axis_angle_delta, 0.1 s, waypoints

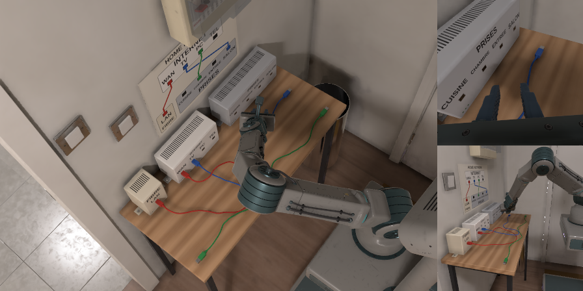R 600 -115 88, 40 -66 -64, -85 -52 0, 30. Base. Camera 4 608 1574, 37 -32 -87, -77 -63 -10

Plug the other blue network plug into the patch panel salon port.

position: -0.2 -2.7 -0.2; rotation: -0.01 0.00 -1.00 5.0
base: 0.0 0.0 0.0
